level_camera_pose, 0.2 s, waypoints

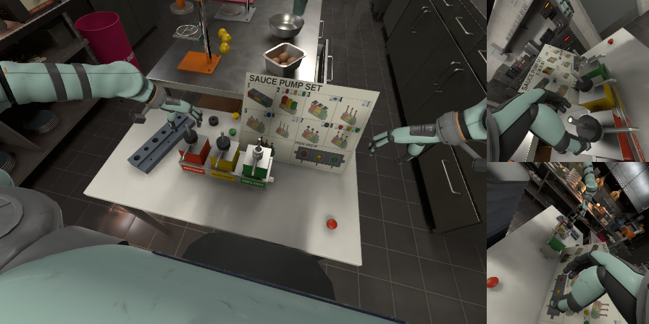R 351 411 273, 0 100 0, -88 0 48, 44, tips 12 11 105, 18 67 106, 3 67 106. L -180 471 431, 0 100 0, -95 0 -31, 60, tips 16 -3 104, 20 -76 105, 5 -76 105. Base. Head 14 57. Camera 703, 0 85 53, 100 0 0
R588603318500600500412500548044t500500500i500500500m500500500 L455618358500600500405500469060t500500500i500500500m500500500 B500500500 E500500

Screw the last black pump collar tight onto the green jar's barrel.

L455613362500600500405500469060t498501500 E499500
